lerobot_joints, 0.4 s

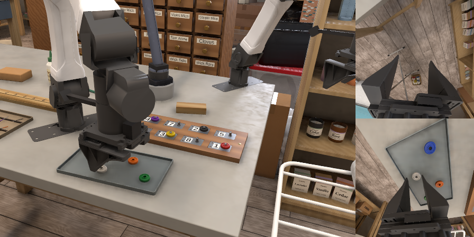R joints 0 2 125 53 90 -27, 280 -321 26, 0 0 -100, -45 89 0, 34. L joints 2 27 73 83 92 -2, 398 296 117, -4 3 -100, 8 100 3, 75. Camera 782 -509 388, -71 54 -45, 59 81 4
{"right_j1.pos": -0.3, "right_j2.pos": 1.7, "right_j3.pos": 125.0, "right_j4.pos": 53.3, "right_j5.pos": 89.8, "right_j6.pos": -27.0, "right_grip.pos": 45, "left_j1.pos": 2.0, "left_j2.pos": 26.9, "left_j3.pos": 72.5, "left_j4.pos": 82.8, "left_j5.pos": 91.8, "left_j6.pos": -2.4, "left_grip.pos": 100}

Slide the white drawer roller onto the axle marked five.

{"right_j1.pos": -0.2, "right_j2.pos": 2.2, "right_j3.pos": 125.7, "right_j4.pos": 52.5, "right_j5.pos": 89.8, "right_j6.pos": -26.7, "right_grip.pos": 45, "left_j1.pos": 2.0, "left_j2.pos": 26.9, "left_j3.pos": 72.5, "left_j4.pos": 82.8, "left_j5.pos": 91.8, "left_j6.pos": -2.4, "left_grip.pos": 100}
